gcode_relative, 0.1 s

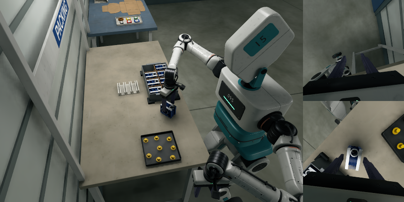R 357 -281 73, -1 0 -100, 83 55 0, 80. L 412 318 145, 0 0 -100, 97 -25 0, 60. Base. Camera 714 596 1038, -19 -69 -70, -96 28 -1

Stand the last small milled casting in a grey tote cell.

T1 G91 G1 X0.2 Y0.0 Z-1.6 A0.0 B0.0 C0.0 S39.6
